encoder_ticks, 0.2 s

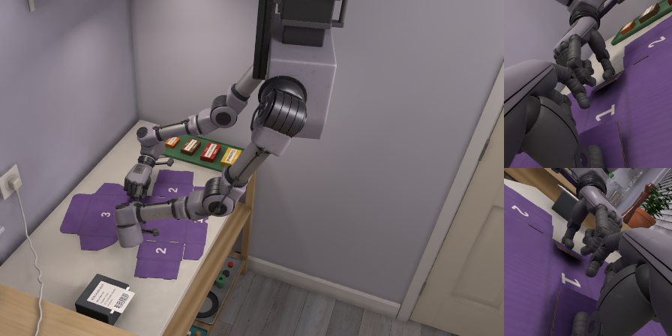R joints 25 -2 45 66 -69 -102, 499 -51 25, 10 43 -90, 20 88 44, 26, tips 16 19 108, 24 76 110, 5 43 74, -11 40 66, -27 37 60. L joints 20 -2 52 65 -66 -98, 496 50 25, 13 -42 -90, -26 86 -43, 27, tips 15 -18 108, 24 -76 109, 5 -43 74, -11 -40 66, -27 -38 59. Torso joints 679. Base. Camera 112 1337 1380, -1 -77 -64, -100 -5 7
2334,2028,2559,2800,1263,884,26,16,19,108,24,76,110,5,43,74,-11,40,66,-27,37,60,2280,2022,2645,2786,1295,936,27,15,-18,108,24,-76,109,5,-43,74,-11,-40,66,-27,-38,59,679,0,0,2048

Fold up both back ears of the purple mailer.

2291,2028,2688,2731,1227,975,25,16,19,108,23,76,110,5,43,75,-11,40,67,-27,37,60,2246,2023,2752,2722,1258,1019,26,16,-18,108,24,-76,109,5,-44,75,-11,-40,66,-27,-38,59,679,0,0,2048
